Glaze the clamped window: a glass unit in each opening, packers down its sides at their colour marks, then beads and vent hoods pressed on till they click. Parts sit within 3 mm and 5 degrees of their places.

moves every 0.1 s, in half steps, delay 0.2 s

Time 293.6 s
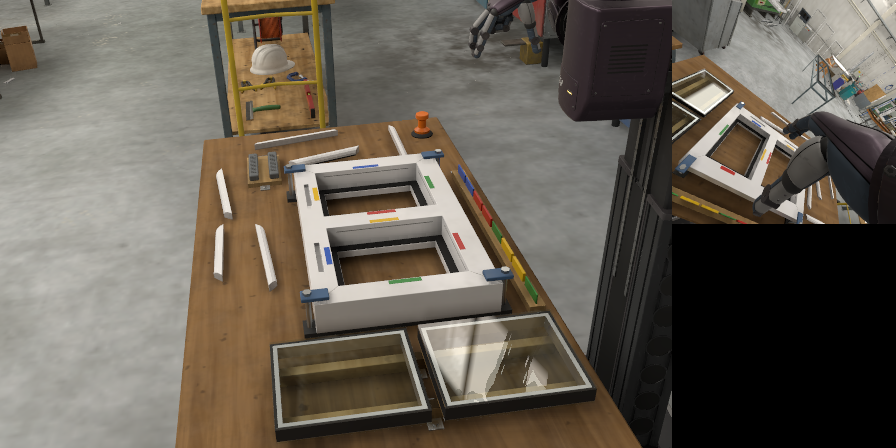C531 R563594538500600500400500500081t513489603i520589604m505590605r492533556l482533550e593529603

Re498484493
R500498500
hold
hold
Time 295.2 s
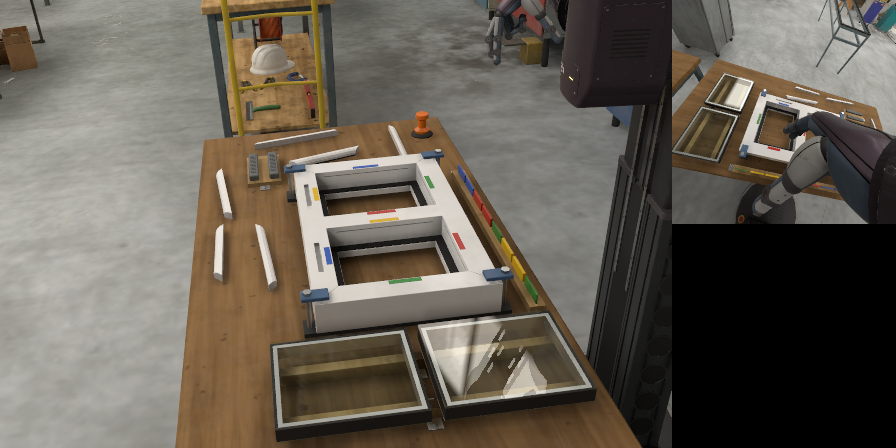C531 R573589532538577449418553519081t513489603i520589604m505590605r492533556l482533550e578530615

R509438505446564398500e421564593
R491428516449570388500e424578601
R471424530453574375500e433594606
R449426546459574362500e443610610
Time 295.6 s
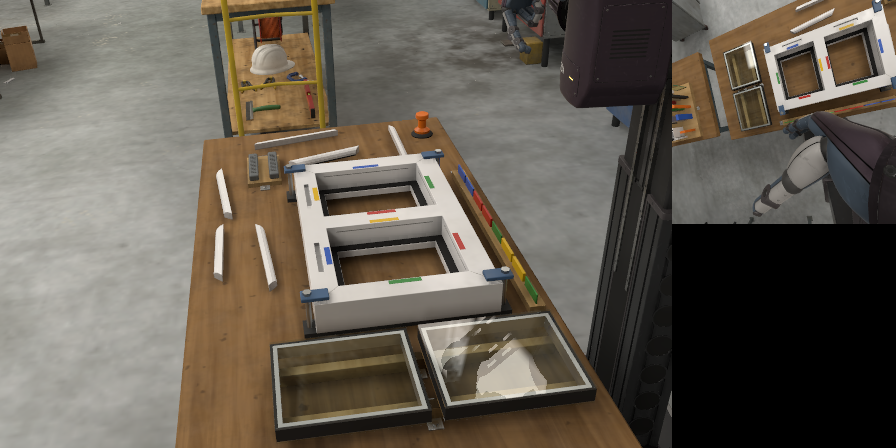C531 R574575533539520410483597514081t513489603i520589604m505590605r492533556l482533550e563541633

R427432564464574348500e457622614
R407444583468570338500e476630618
R390464600470564329500e497636618
R382488615470556323500e520638614
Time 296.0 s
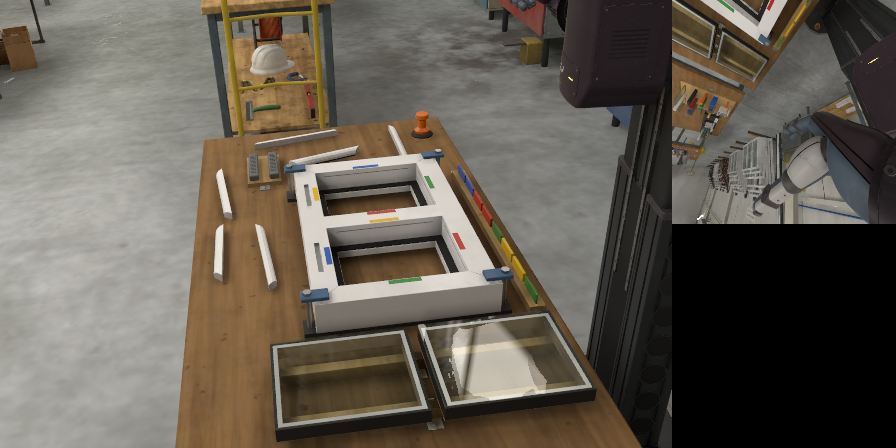C531 R556561546485481403575561476081t513489603i520589604m505590605r492533556l482533550e555564655

R379516628468550316500e542636607
R384542640463544315500e566626601
R394564647458540316500
R409584654451538317500
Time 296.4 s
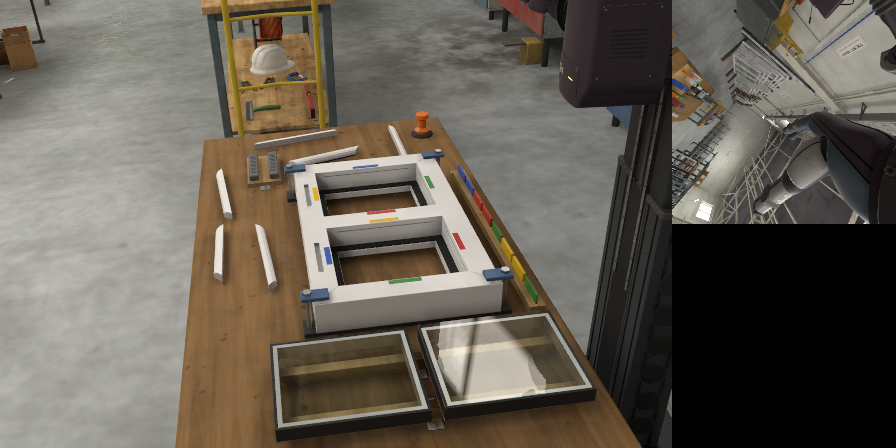C531 R534564570445505416576460448081t513489603i520589604m505590605r492533556l482533550e562589677

R426602656443540323500
R441616657438544332500
R453626656438552346500e626518553
R464632655445562366500
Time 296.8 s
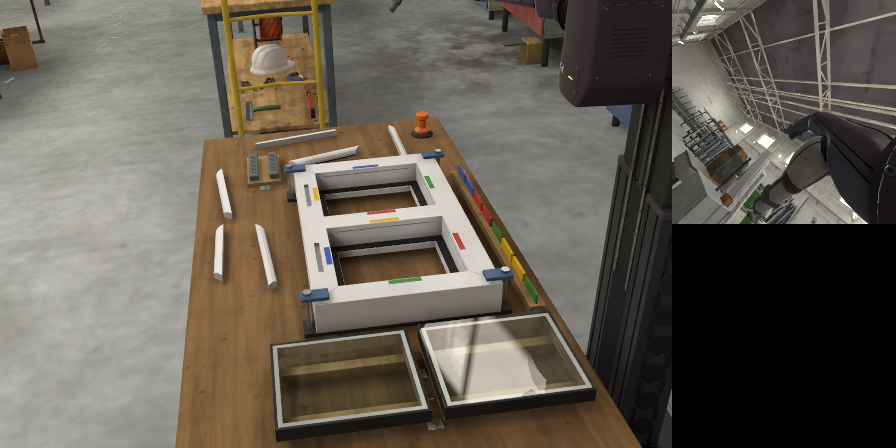C531 R518585601454541421470409471081t513489603i520589604m505590605r492533556l482533550e585603692

R473638663456574384500
R487642665474578402500
R502644673495582415500
R520636673513578426500
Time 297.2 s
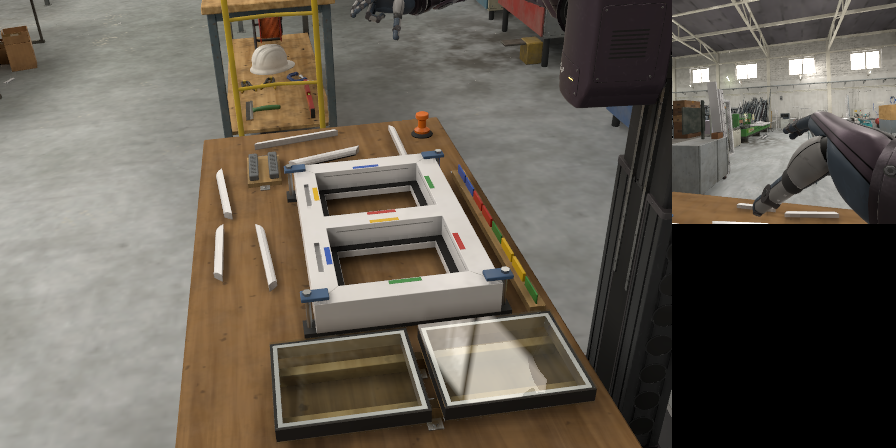C531 R512616638456556430410469531081t513489603i520589604m505590605r492533556l482533550e606599699

R540624672524572433500
R556606662532564437500e530454497
R568584646533556441500e515432495
R574564630532548446500e502434491
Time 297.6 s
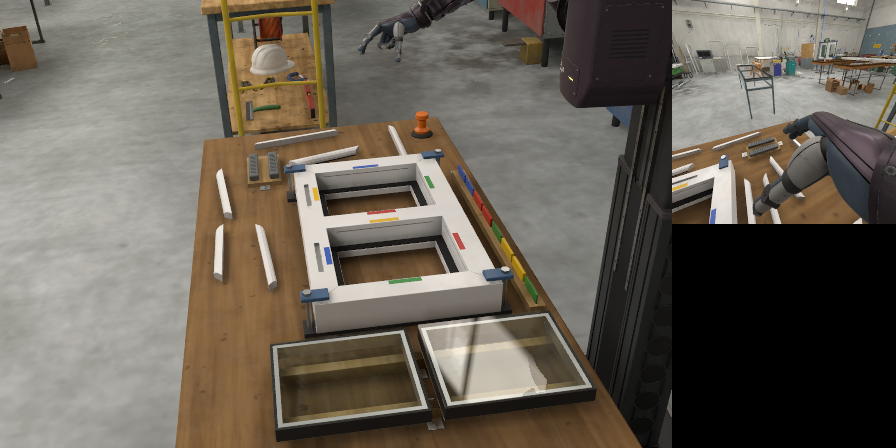C531 R521640673462584461428499569081t513489603i520589604m505590605r492533556l482533550e616592699

R573544608531540453500e499452492
R569528594529536459500e498464493
R564518576525530463500e493470493
R556508560521524468500e493474493
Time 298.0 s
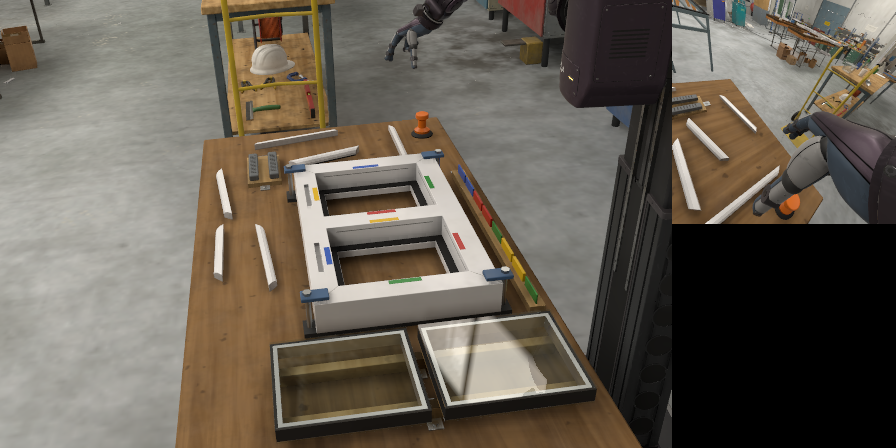C531 R535649693480597484448503585081t513489603i520589604m505590605r492533556l482533550e616580698

R545502545517518475500e494480495
R533500532514514481500e493486496
R522500520511510488500
R510500509
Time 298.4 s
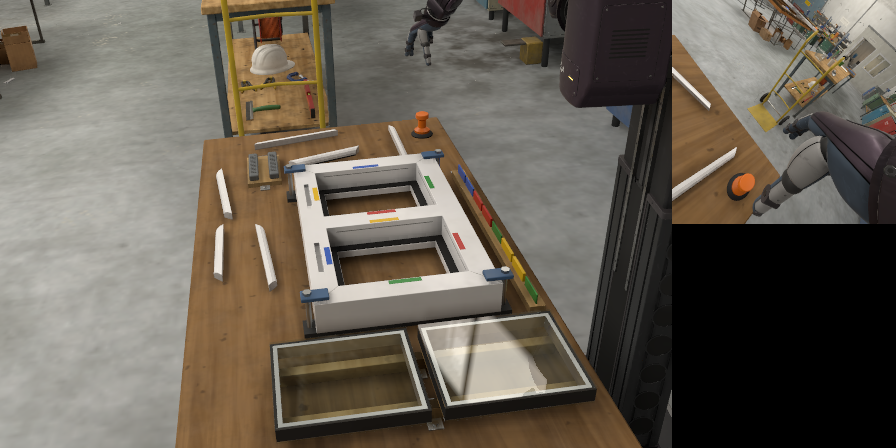C531 R545650704497600498461501592081t513489603i520589604m505590605r492533556l482533550e615575697

hold
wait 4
R500498494
hold
hold
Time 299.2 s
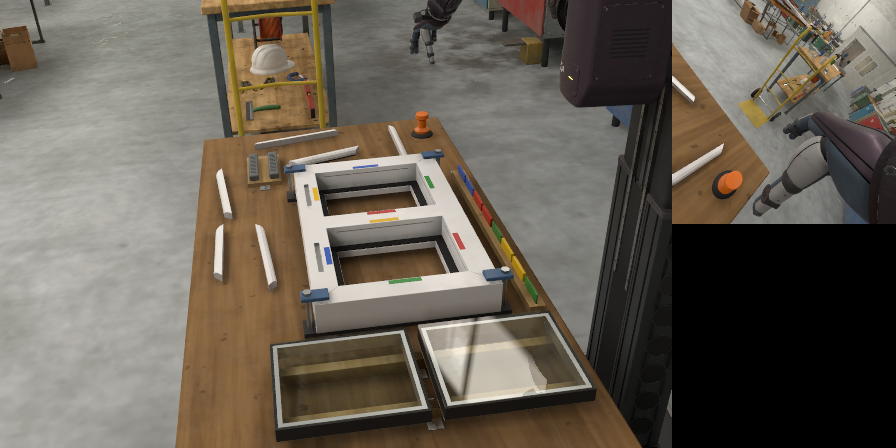C531 R546650705499600500463500593081t513489603i520589604m505590605r492533556l482533550e615575697

hold
R500528497t500510501i500487501m500489500
R500558497500500497500t500512501i500485501m500488500
R500594497t500514501i500488500m500488500
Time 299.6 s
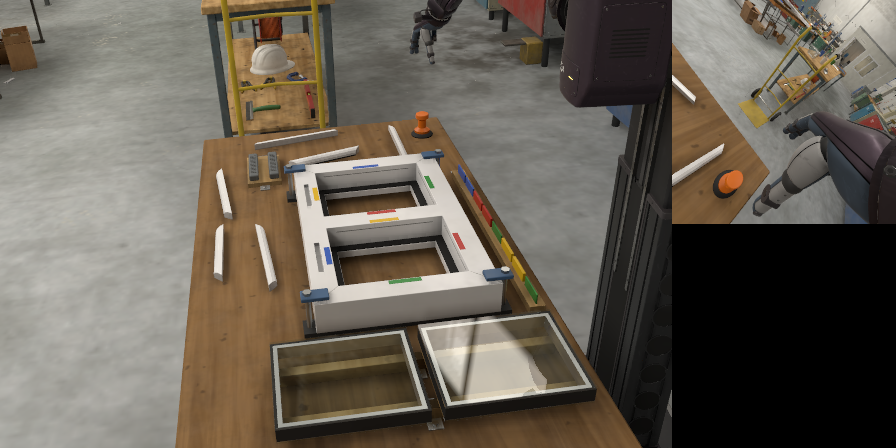C531 R546650705499600500463500593081t513490603i520588605m505589605r492533556l482533550e615576697

R499610499t500511500i500496500m500489500
R501618499t500505500i500495500m500495500
R503612497t500504500m500495500
R503588497t500513499i500494500m500495499r500501499
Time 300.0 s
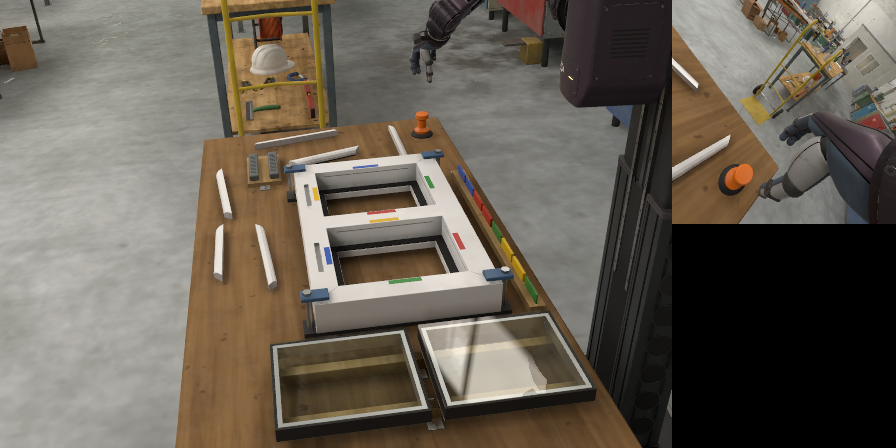C531 R546672705501600500463501593053t513507605i520573605m505572605r492533556l482533550e611593699

R501564496t500502500i500499500m500498500
R500532497
hold
hold
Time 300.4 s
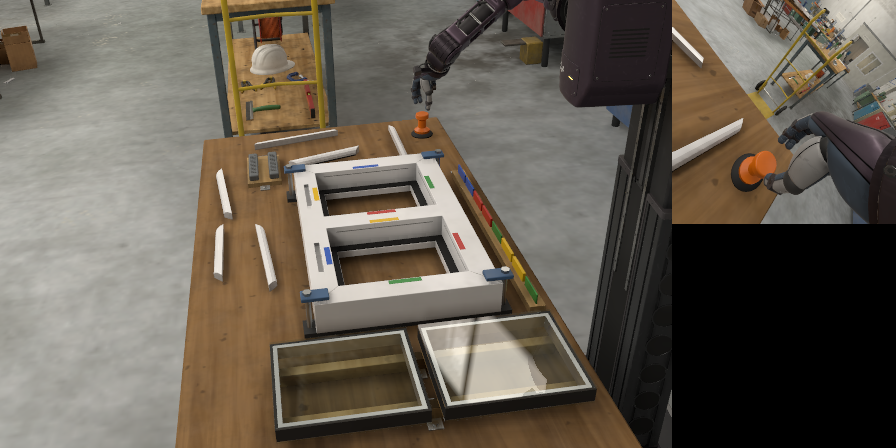C531 R547686705501600500463501593045t513511605i520569605m505569605r492534555l482533550e610605699

hold
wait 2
R497514497
R497530497
R497542497
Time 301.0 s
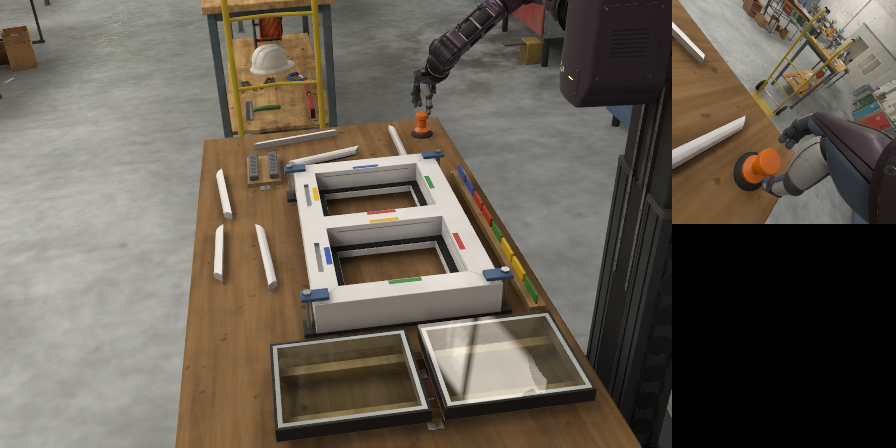C531 R547686705501600500463500593047t513509605i520569605m505570605r492534555l482533550e610606699

R499540499
R501534499
R501524499
R500512497
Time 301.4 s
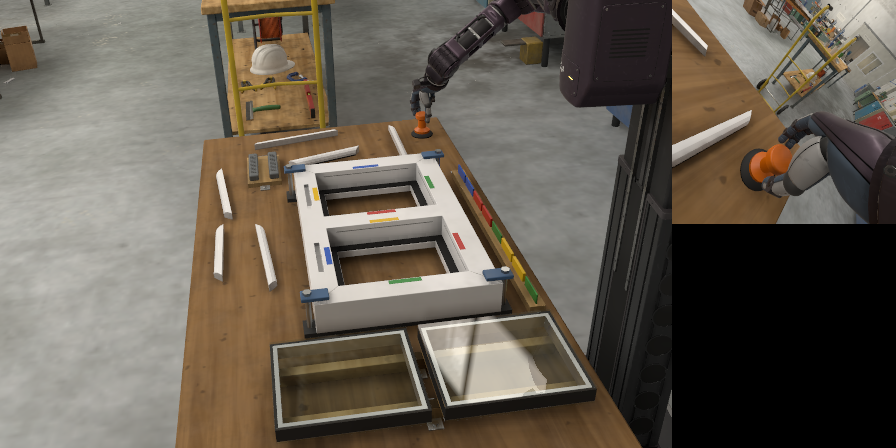C531 R546694705501600500462500593047t513509605i520569605m505570605r492534555l482533550e610613698

R500504497
hold
hold
hold
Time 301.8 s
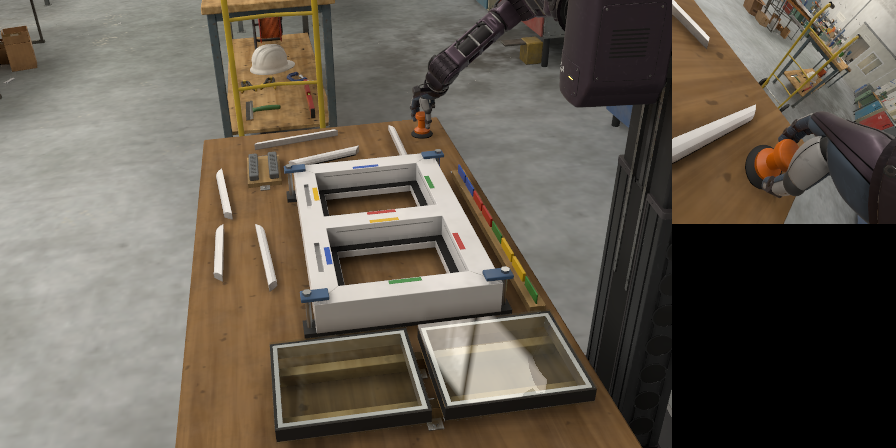C531 R546696704501600500463500593047t513509605i520569605m505570605r492534555l482533550e610615697

Rt500504500i500495500m500495500
hold
Rt500504500i500495500m500495500
Rt500504500i500495500m500495500
Rt500504500i500495500m500495500
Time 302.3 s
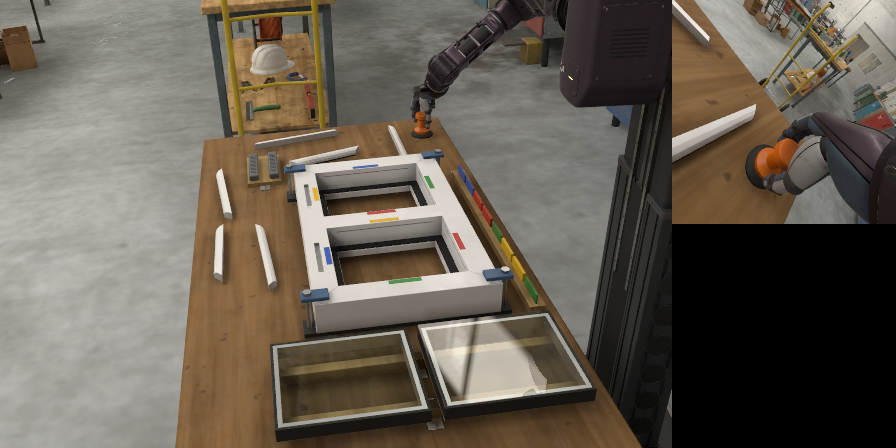C531 R546696704501600500463500593038t513513605i520564605m505564605r492534555l482533550e610615697

Rt500504500i500495500m500495500
Rt500504500i500495500m500495500
Rt500505500i500495500m500495500
Rt500505500i500495500m500495500
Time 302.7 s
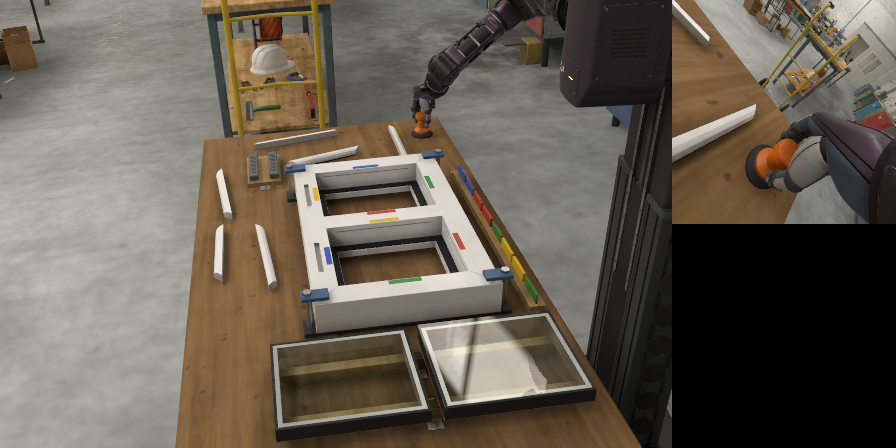C531 R546696704501600500463500593027t513518605i520557605m505558605r492534555l482533550e610615697

Rt500505500i500494500m500495500
Rt500505500i500494500m500495500
Rt499500500i500499500m500494500
Rt500504499i500497499m500498499
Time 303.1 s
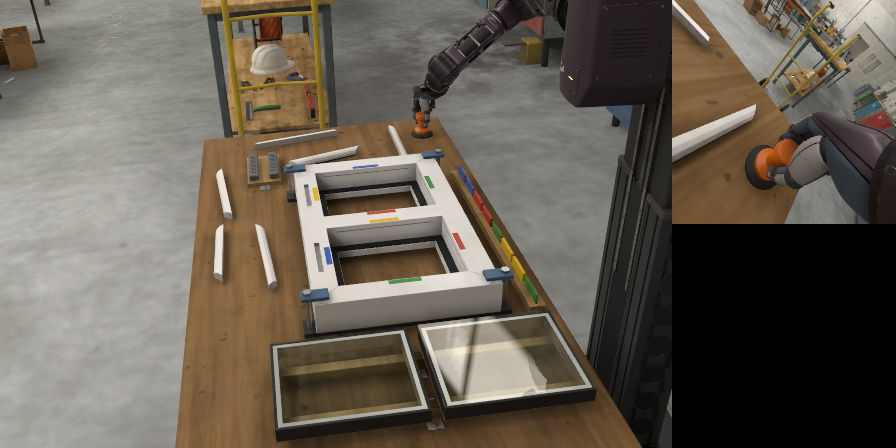C531 R546696704501600500463500593018t513522605i520553606m505553606r492534555l482533550e610615697

Rt501513496i499493497m500496497r500500499l500500499
Rt502518495i499492498m500494497r500500497l500500498
Rt501516495m500494497
Ri498491497m500493497l501500498
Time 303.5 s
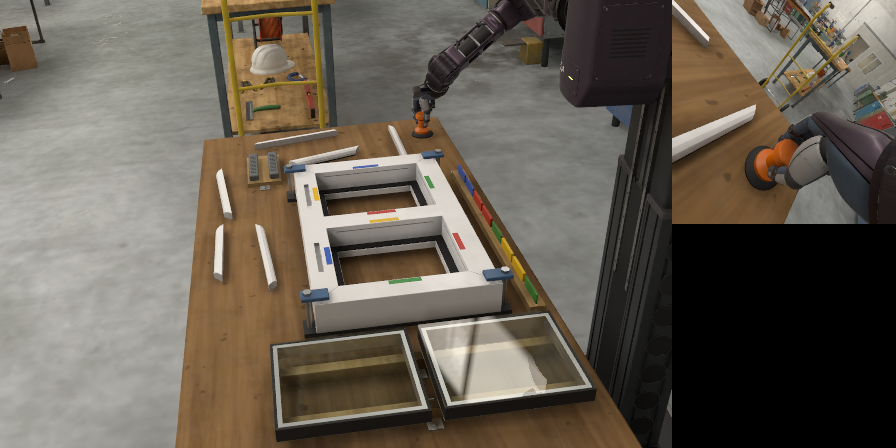C531 R546696704501600500463500593015t513524604i520552605m505552605r492534554l482533549e610615697

Rr500500498l501500498
Rt502514496m499493497r500500498
hold
Rt502515496r500500498l500500498
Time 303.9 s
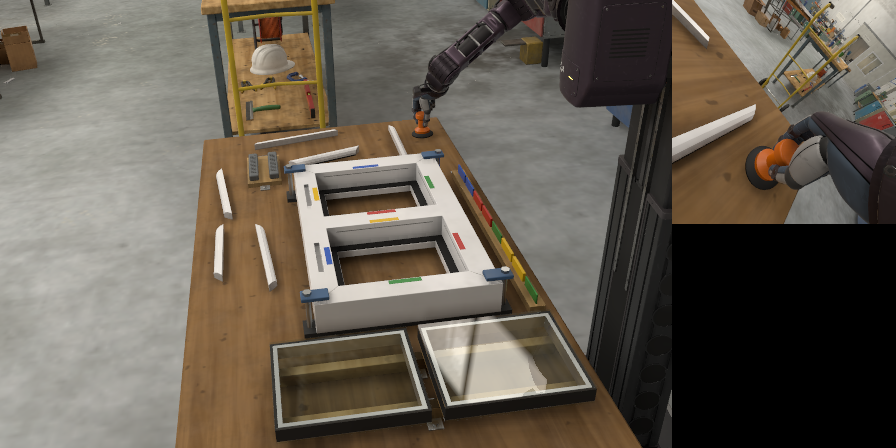C531 R546696704501600500463500593015t512524604i520551605m505551605r492534551l483533546e610615697

R500496497t502516495i498491497m500493497r500500498
R499480499r500500498l500500498
R499460499501500501500t503517495m500492497r500501498l500501499
R499434499i499490497l500501499
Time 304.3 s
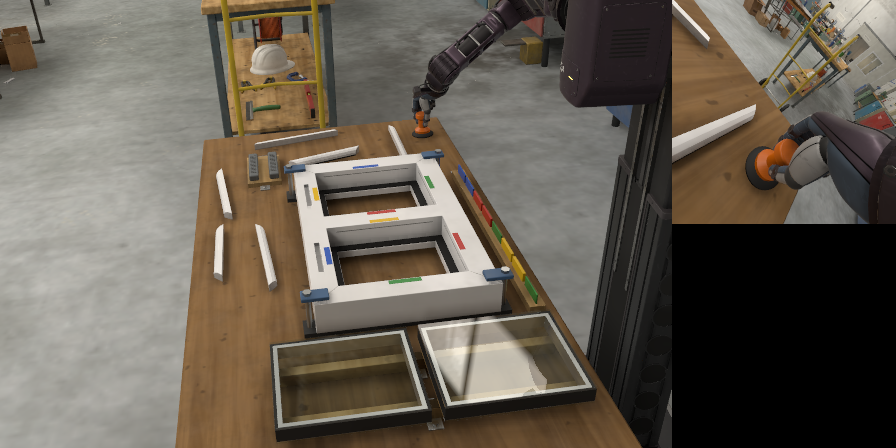C531 R546694704501600500463500593014t513524604i520552605m505551605r492534549l482533544e610614697

R503418497503500500500t503518494i499489496m500492496
R501404499504500501500t502519494m500491496r500501499l500501499
R500402497
R500418497i497489496
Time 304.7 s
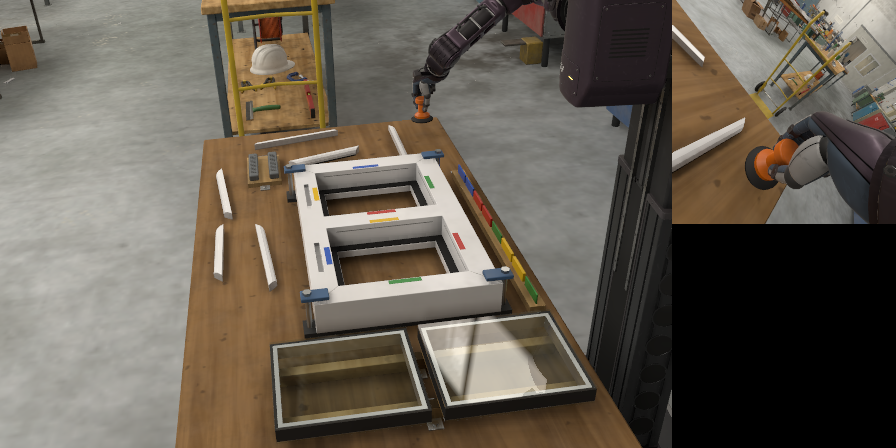C531 R546680704500600502463498593014t513524604i521551605m506551605r492535548l482534543e611601699

R500442497501500501500t502520493r499501499l500501500
R500470497
hold
hold
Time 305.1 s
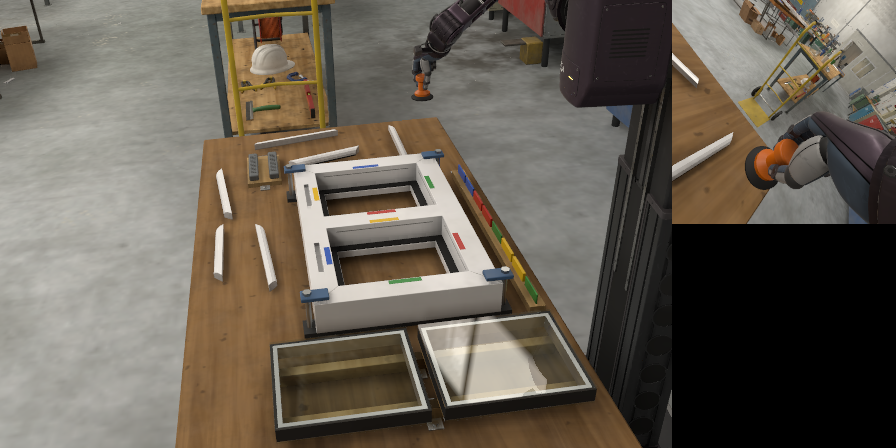C531 R546668704499600503463497593014t513525604i520551605m506551605r491536547l482535543e612590699

hold
B500502501
B499509505
R500498497 B498520512
B497531518
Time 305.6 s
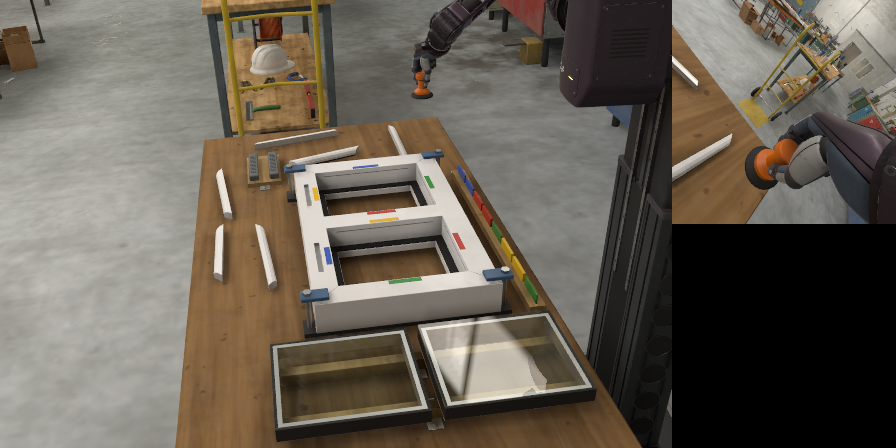C531 R546668703499600503462497593014t513525604i520551605m506551605r491536547l482535543e611590698

B497541524
B496551529
B495557533
B493563537
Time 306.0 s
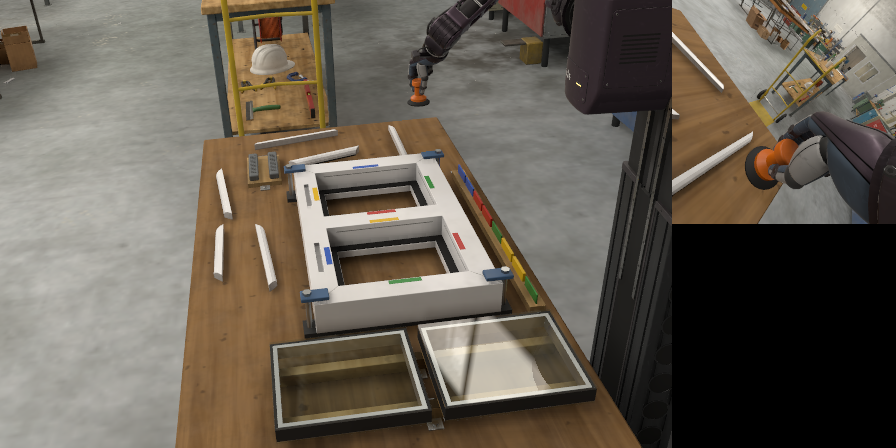C531 R541668685498600503457497590014t513525604i520551605m506551605r491536547l482535543e605590681

B493567539
B492571541
B492572542
B492571542
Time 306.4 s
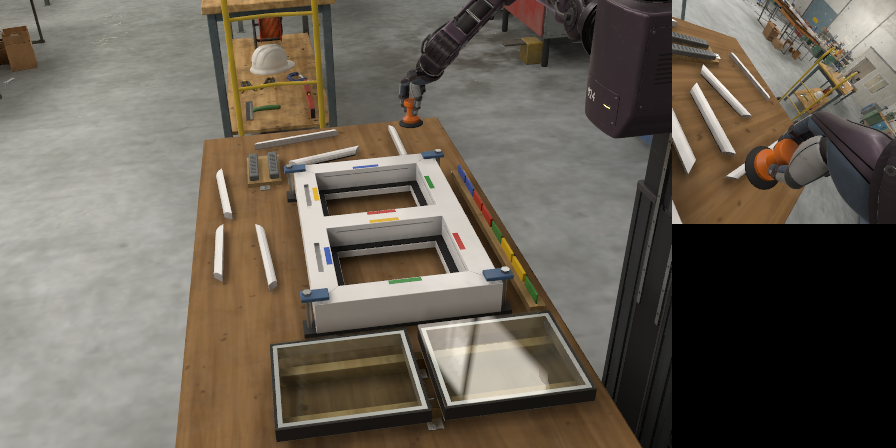C531 R533668649498600503448497585014t513525604i520551605m506551605r491536547l482535543e598590650

B493567539
B494564537
B494559534
B495552530
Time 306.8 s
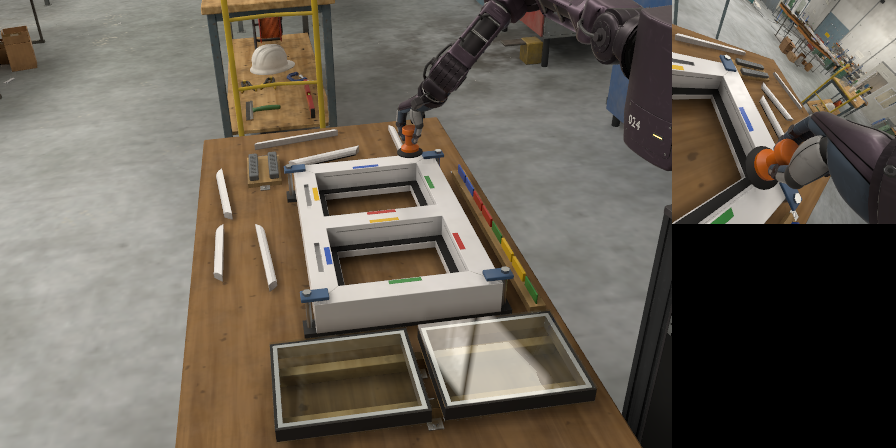C531 R530668608498600503439497579014t513525604i520551605m506551605r491536547l482535543e594590617

B496543525
B498533520
B498523514
B499512507
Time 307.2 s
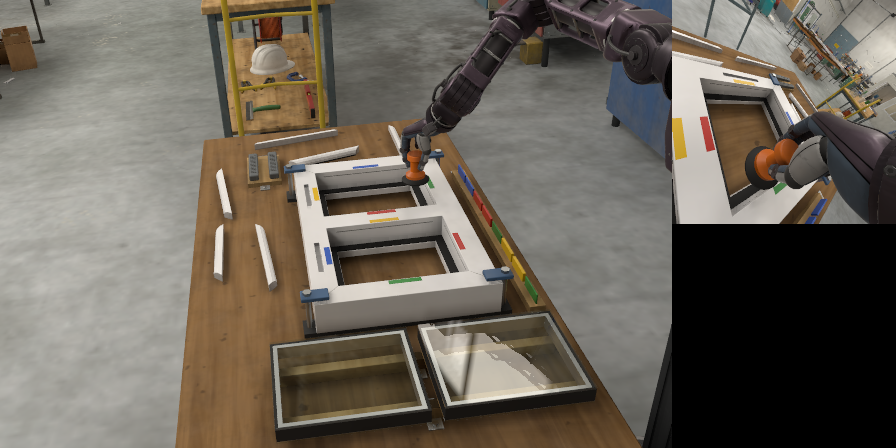C531 R531668579498600503432496574014t513525604i520551605m506551605r491536547l482535543e593590596

hold
hold
hold
hold
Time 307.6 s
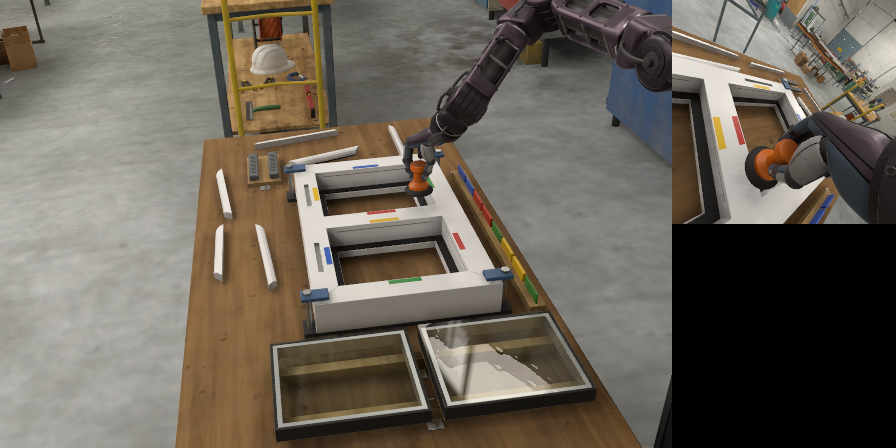C531 R531668573498600502431497572014t513525604i520551605m506551605r491536547l482535543e594590592

hold
hold
hold
hold
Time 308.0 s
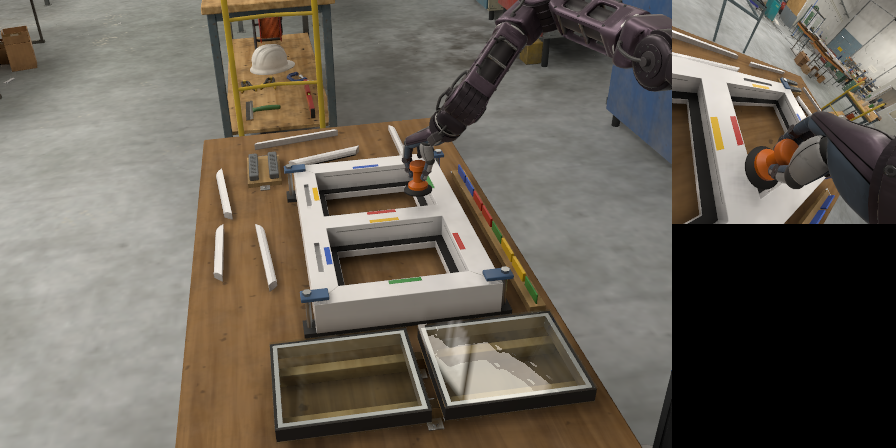C531 R531668573498600502431497572014t513525604i520551605m506551605r491536547l482535543e594590592

R505498470500484500500
R512498438500466500500t503519493m499490495
R519498410500450500500
R522500399500444500500
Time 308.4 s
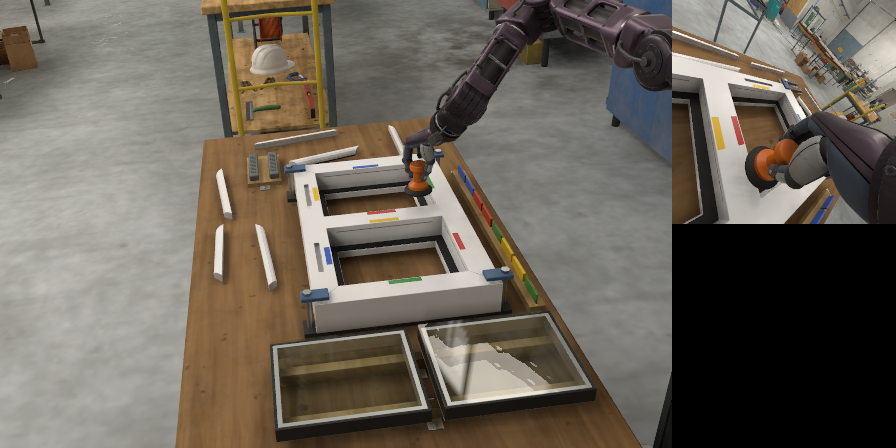C531 R532668568497600502424497565014t513525604i520551605m506551605r491536547l482535543e593590592

R522500394500440500500
R522500394500438500500
R522500391500438500500
R522500391500440500500
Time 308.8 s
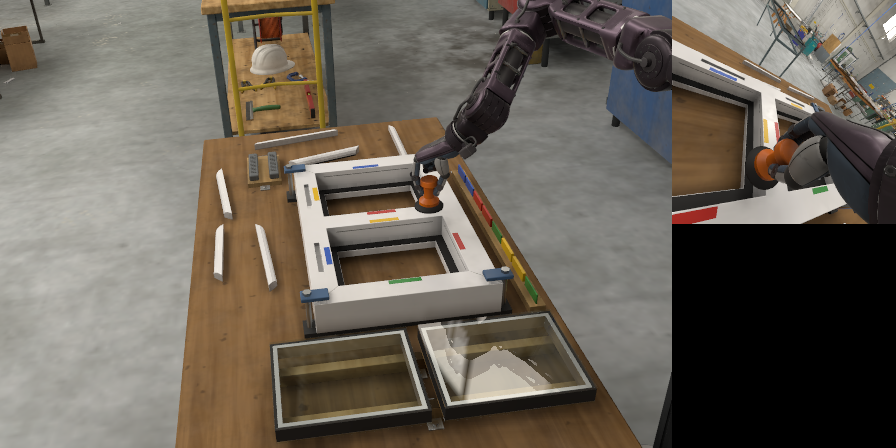C531 R535668550497600502406497535014t514525604i520551605m506551605r491536547l482535543e593595592

R520500393500440500500
R520498393500438500500
R522498394499438499500
R522500394499440499500
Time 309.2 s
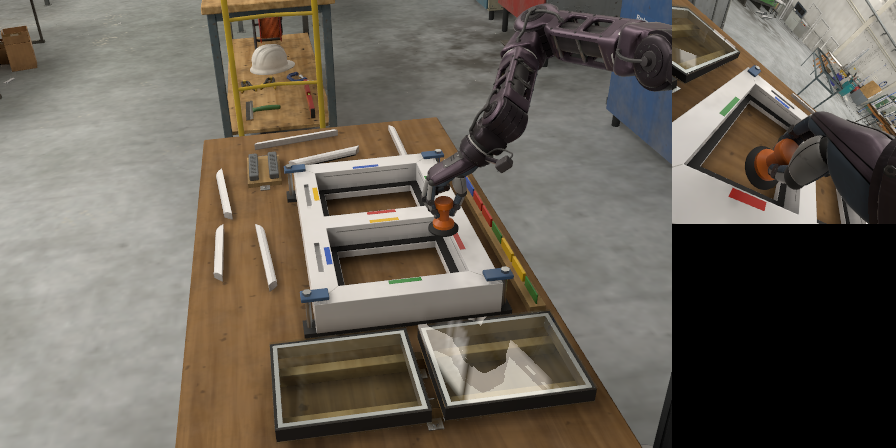C531 R540668529496600501400497493014t514525604i520551605m506551605r491536547l482535543e591609590

R522500394499440501500
R520500393499440501500
R522500391500438500500
R522500394500438500500
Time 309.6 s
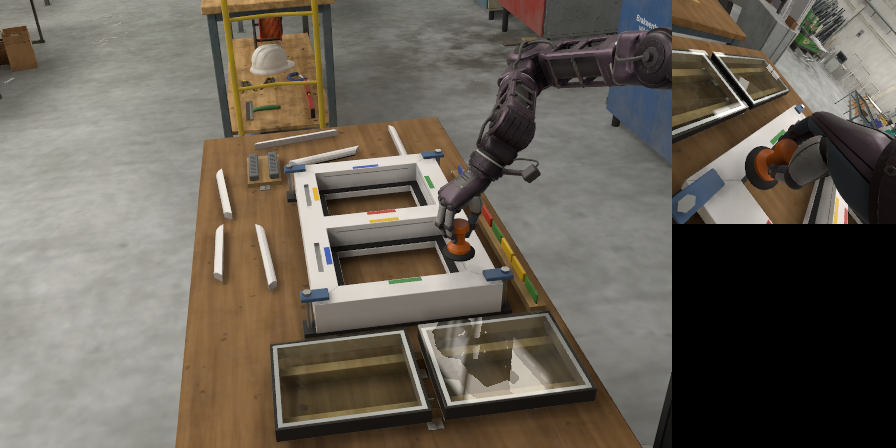C531 R545668505497600498414496449014t514525604i520551605m506551605r491536547l482535543e587624583

R522498394500438500500t502519494m499491496
R521498395500440500500
R522498394500440500500
R522502394499440499500
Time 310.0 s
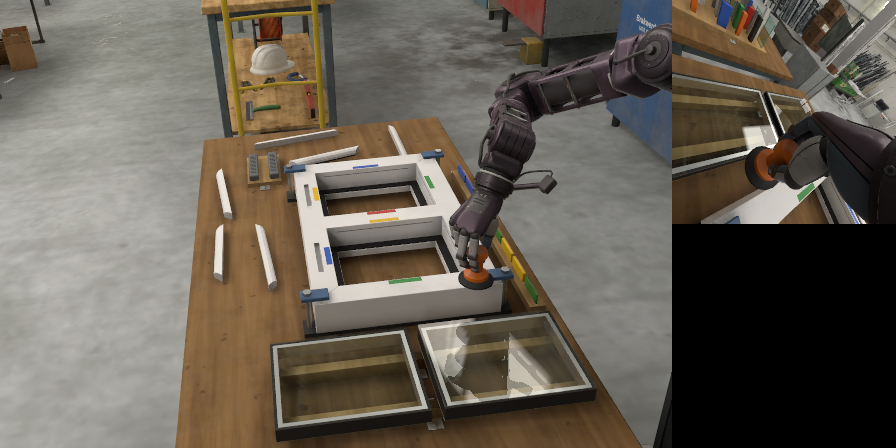C531 R548668487498600498439497421014t513525604i520551605m505551605r491536547l482535543e578634569

R521520398499442499500
R517538411500448500500
R514552443499466501500
R508550473499484501500
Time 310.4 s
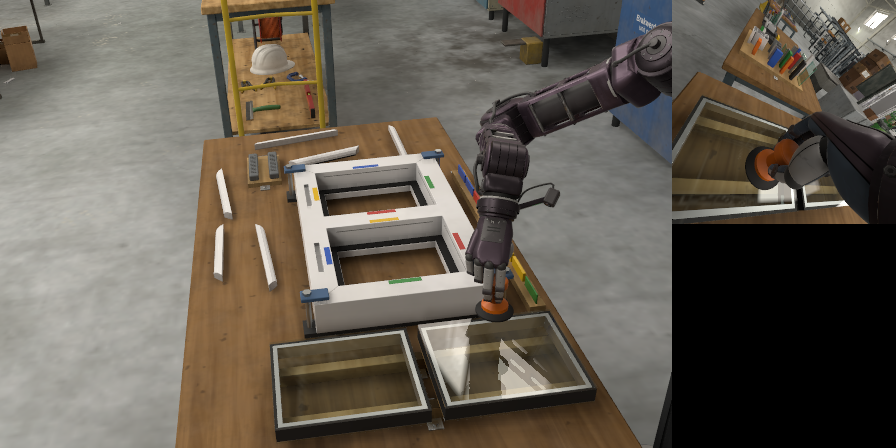C531 R552672464500600497479497402014t513525604i520551605m505550605r491536547l482535543e570640553

R505534494
R503512500
hold
Rt501519494
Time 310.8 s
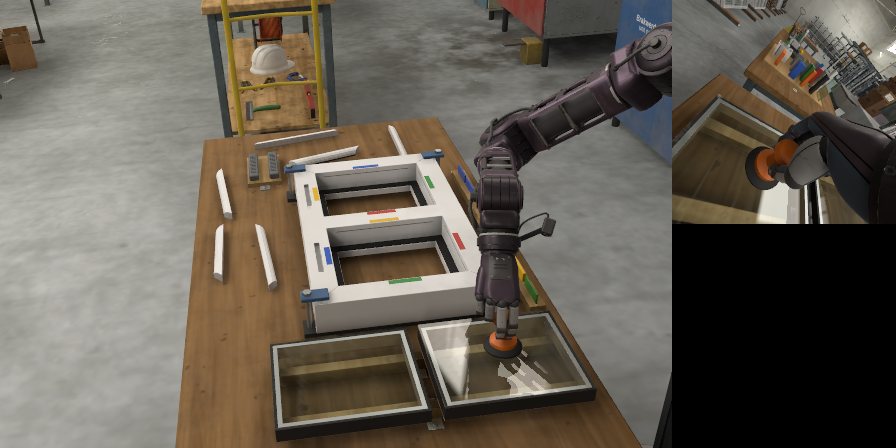C531 R553679461499600496486496401014t513525604i520551605m505550605r491536547l482535543e571643550

hold
hold
hold
hold
